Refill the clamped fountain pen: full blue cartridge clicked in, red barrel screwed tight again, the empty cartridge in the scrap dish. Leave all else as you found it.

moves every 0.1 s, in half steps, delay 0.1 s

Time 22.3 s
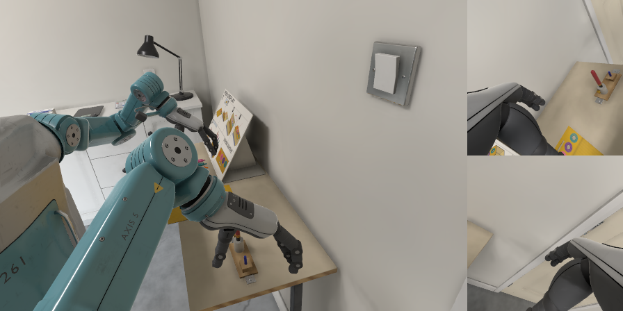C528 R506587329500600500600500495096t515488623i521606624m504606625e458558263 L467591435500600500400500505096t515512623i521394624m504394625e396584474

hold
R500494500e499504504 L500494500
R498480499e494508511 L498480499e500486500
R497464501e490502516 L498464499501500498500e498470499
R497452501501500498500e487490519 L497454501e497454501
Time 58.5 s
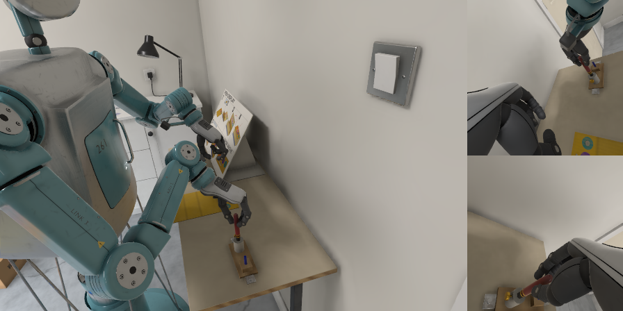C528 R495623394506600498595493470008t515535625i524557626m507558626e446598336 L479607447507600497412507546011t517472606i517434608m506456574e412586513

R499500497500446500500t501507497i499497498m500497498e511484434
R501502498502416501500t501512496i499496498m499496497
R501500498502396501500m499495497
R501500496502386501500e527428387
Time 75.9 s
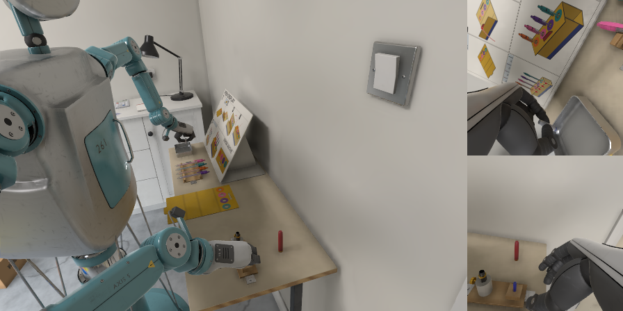C528 R496627364504586551600497496041t515513626i523585628m507553612e432568280 L432639559481588544408500461000t517463607i519447609m507455562e394528538

Rm500495472
Ri498506498m501498486
Ri499502499m501499494
Rt501499500
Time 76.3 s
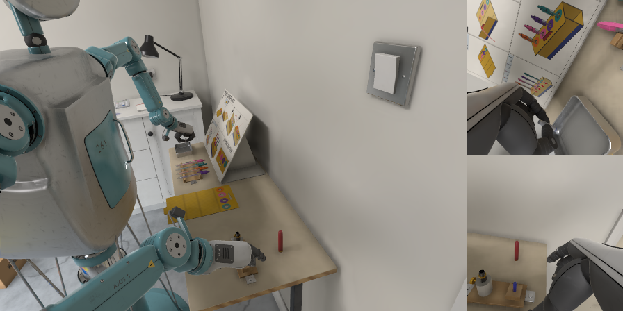C528 R496627364504586551600497496071t515489623i517605624m506544576e432568280 L432639559481588544408500461000t517463607i519447609m507455562e394528538

Ri499500500
Rt500510502i499489502 L494504500
Rt500516501i499483500 L482510496
Rt500515499i500484497 L477520494
Rt500511495i500488491 L482528496
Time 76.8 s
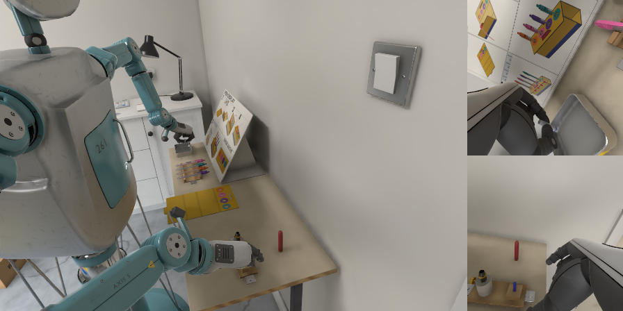C528 R496627364504586551600497496065t515492624i515600625m506544575e432568280 L431640559481588544408500461000t517463607i519447609m507455562e394529538

Rt500510489i501489484 L490530499
Rt501511484i501489486 L496528499
Rt501509487i501490491 L500522500
Rt501511492i501490498 L500512500
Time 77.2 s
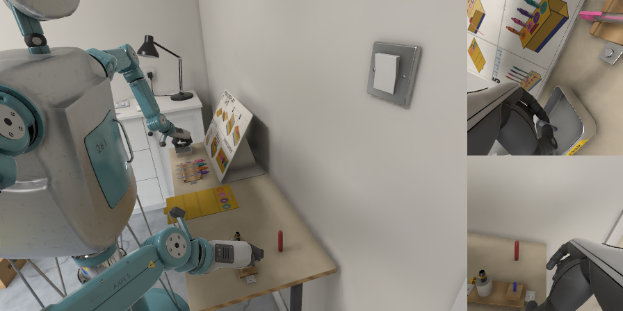C528 R496627364504586551600497496037t515510618i516580613m506544575e432568280 L427645559481588544408500461000t517463607i519447609m507455562e390535538

Rt501510497
Rt501510499
Rt500505499i500499499
Rt500503498i501493497m500500498
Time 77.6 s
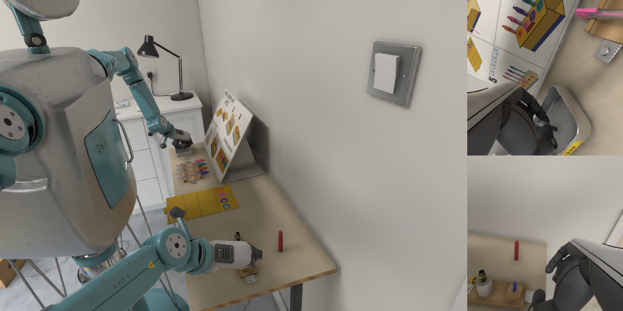C528 R496627364504586551600497496020t517522607i517569608m506544575e432568280 L428647559481588544408500461000t517463606i519447609m507455562e389537538

R501502503502498501500t499498500i500497500m500499500 Lt502489494i502513490
R502506505506498502500t500501500 Lt500498499i500503499
R504510506510496501500t500500501i500499500m500500501 L500492500t500501500i500499500
R506512508512496502500t501509497i501492496m500500498 L500466500t500502500i499498500
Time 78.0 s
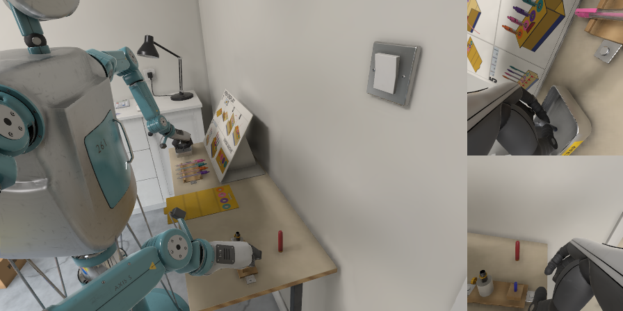C528 R497627364503585553600498497014t517525606i517565608m506543574e432568280 L428647559481588544408500461000t517464606i520447609m507455562e389537538

R506512508512496502500t501502500i500501500m500501500 L502442494500502500500t500502500i500497500
R506512508512496502500i500502501 L509430480498504499500t500503500i500497500
R505512510512494502500m500500501 L518438460496508501500t500507500i499490499m500501503
R505512510512494502500 L530462434494510500500t500508500i499490499m500501506e527462495
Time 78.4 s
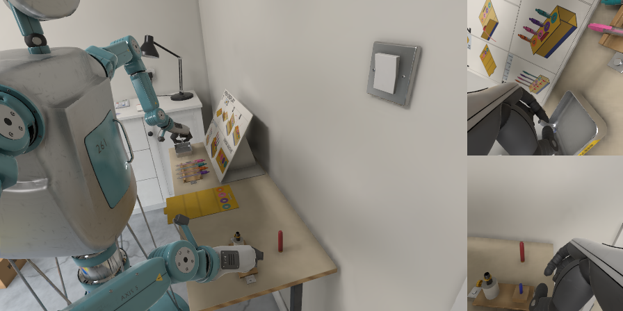C528 R498630366500580560600499500009t518530606i518564607m506544574e432569281 L428637557482588544407500462002t517466607i519444609m507455562e396525538

R506512508512496502500 L537484413492514499500t500505500e513494498
R506512508512496502500 L540494404492514499500t500501500m500500506e501514503
R506512508512496502500 L541494402492514499500m500500506e492528504
R506514508512496502500 L540494404490516499500m500500506e482536504
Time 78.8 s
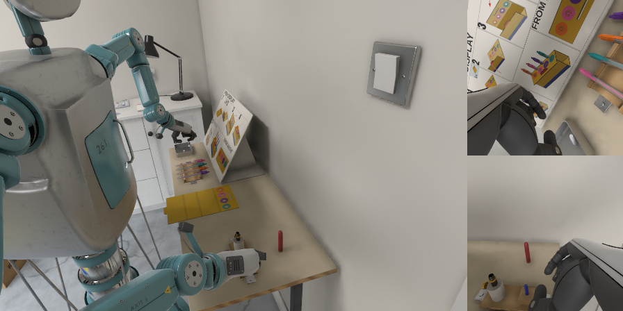C528 R499632369497574567600501504011t518528606i518565607m506543574e434570282 L436631539487590541404499471013t517473607i518434608m507456568e399521537

R506512508512496502500 L542494405490516499500e470552506
R505512510512496502500 L542496405490516499500
R505512510512496502500 L542496405490516499500
R505514510512496502500 L542494405490516499500
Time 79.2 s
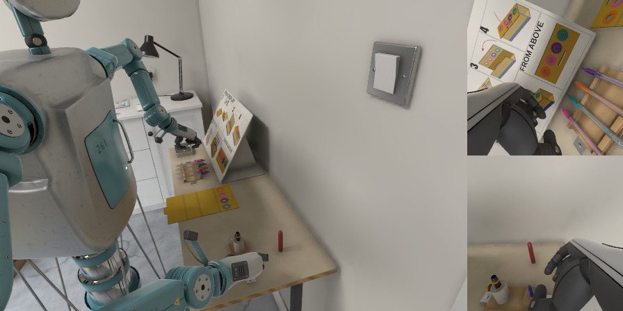C528 R500635371494567574600501507011t518528606i518565607m506543574e436571284 L444630518491593536402497483012t517472607i518434608m507456574e393532538

R505516510510496501500 L542494405490516499500
R504518512509496503500 L543492403490520499500
R504518512509496503500 L543492403489522496500
R502516511508496501500 L544490405489524496500
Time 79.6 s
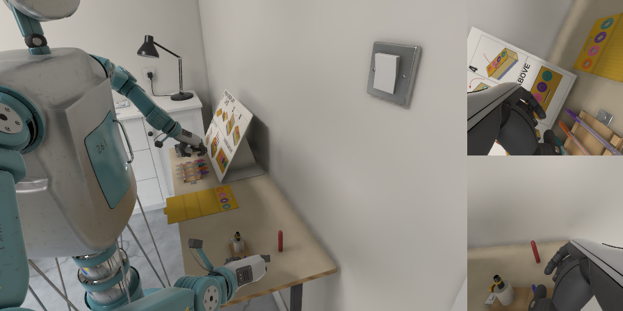C528 R500638374490561579599502511011t518528606i518565607m506543574e440572287 L453629496496596529400497495012t517472607i518434608m507456574e384558533

R500514511 L544488405486526497500
R500514511502500501500 L544486405484528497500
R500514511502500501500 L545486408483530494500
R499512508 L545486408483532494500
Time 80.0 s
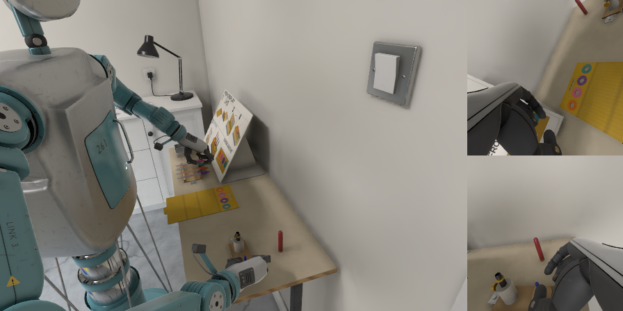C528 R501640376488557581599502513011t518528606i518565607m506543574e443574290 L462627478502598521401499512012t517472607i518434608m507456574e389575524

R497512508 L545484408482534496500
R497512508 L547482409480536495500
R499512510 L548482411479538493500
R499510508 L548482413479538493500
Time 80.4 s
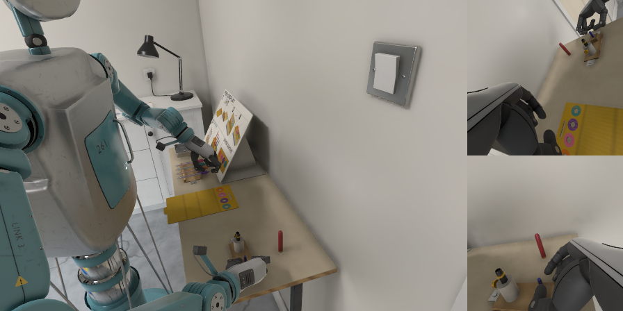C528 R500644378488557581599502513011t518528606i518565607m506543574e443577291 L473623454509599506408506539012t517472607i518434608m507456574e400584517

R499510508 L548480413479540493500
R499510508 L548480413477540492500
R498508506 L547480415477540494500
L547480415479540495500
